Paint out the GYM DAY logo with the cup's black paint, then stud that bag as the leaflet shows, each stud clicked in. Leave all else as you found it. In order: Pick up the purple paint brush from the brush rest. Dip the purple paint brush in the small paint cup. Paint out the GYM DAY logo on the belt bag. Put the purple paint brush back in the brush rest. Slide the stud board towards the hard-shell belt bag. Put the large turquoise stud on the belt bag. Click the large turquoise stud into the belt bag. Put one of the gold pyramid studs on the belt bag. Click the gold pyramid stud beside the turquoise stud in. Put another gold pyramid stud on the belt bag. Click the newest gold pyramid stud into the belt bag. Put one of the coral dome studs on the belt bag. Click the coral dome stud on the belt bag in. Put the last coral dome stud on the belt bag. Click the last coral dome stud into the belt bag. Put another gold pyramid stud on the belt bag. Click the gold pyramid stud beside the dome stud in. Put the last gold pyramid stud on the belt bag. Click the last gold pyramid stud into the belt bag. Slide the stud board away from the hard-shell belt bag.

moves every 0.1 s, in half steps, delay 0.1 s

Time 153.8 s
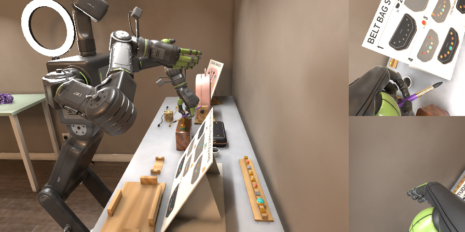C520 R508517464563502578572538441096t515488623i521606624m504606625r487607622l472604602e460542377 L502597498488597522426477563000t518465606i520446608m507455563r490457556l478458551e499537579

L425526447480470500500
L431538447480468496500
L437550449484468494500
L443562451486468492500
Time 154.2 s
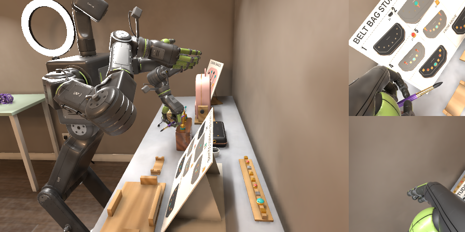C520 R508517464563502578572538441096t515488623i521606624m504606625r487607622l472604602e460542377 L486604486486599504413485547000t518465606i520446608m507455563r490457556l478458551e505548563

L447570457488468490500
L453572463490470488500
L460568467492472486500
L468558472492478488500
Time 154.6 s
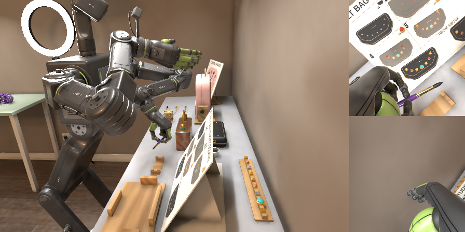C520 R508517463563502578571538441096t515488623i521606624m504606625r487607622l472604602e460542377 L475619476493600493404495527000t518465606i520446608m507455563r490457556l478458551e503567542

L476544478494484490500t502493498i500508494
L484532486496488494500e480532466
L488524490498490496500e486520476
L492512496
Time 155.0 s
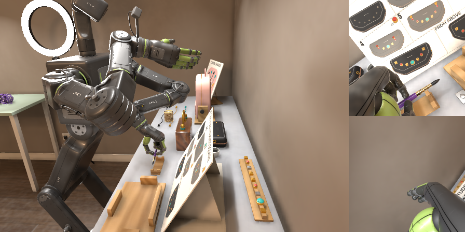C520 R508517463563502578572538441096t515488623i521606624m504606625r487607622l472604602e460541377 L471628471501599488401502515000t519465607i519446608m507455563r490457556l478458551e499576534

L496502500
hold
hold
hold
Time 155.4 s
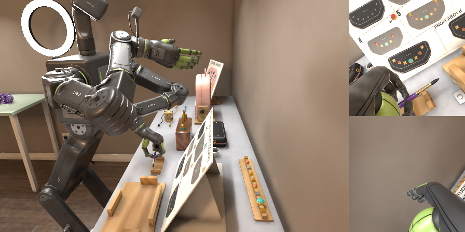C520 R508517463563502578572538441096t515488623i521606624m504606625r487607622l472604602e460542377 L470629471501599488401503514000t519465607i519446608m507455563r490457556l478458551e499576533

hold
L500498504
hold
hold
